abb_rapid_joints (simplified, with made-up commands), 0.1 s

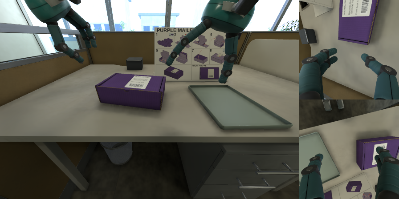R joints 81 63 -48 117 89 -85 -9, 457 -124 151, 5 27 -96, 20 94 28, 126, tips 0 -75 145, 12 74 147, -12 74 147. L joints 72 69 -35 117 69 -84 49, 546 206 185, 44 -17 -88, -88 13 -46, 60, tips 0 39 145, 12 -38 147, -12 -37 147. Torso joints 418. Base. Head 0 32. Camera 190 0 221, 85 0 -53, 0 -100 0
T_ROB_R: MoveAbsJ [81.4,63.5,-48.1,116.6,88.7,-84.9,-9.3], v10, fine, tool0;
T_ROB_R: g_MoveTo 126.1;
T_ROB_R: Set_thumb [0.0,-75.0,145.5];
T_ROB_R: Set_index [11.5,73.5,146.9];
T_ROB_R: Set_middle [-11.5,73.7,147.0];
T_ROB_L: MoveAbsJ [72.2,68.8,-35.3,117.2,69.0,-83.6,49.4], v10, fine, tool0;
T_ROB_L: g_MoveTo 59.5;
T_ROB_L: Set_thumb [0.0,39.1,145.3];
T_ROB_L: Set_index [11.5,-37.7,146.8];
T_ROB_L: Set_middle [-11.5,-37.3,146.8];
Set_torso [418.1];
Set_base [0.0,0.0,0.0];
Set_head [-0.1,32.0];

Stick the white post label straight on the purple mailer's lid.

Stop;
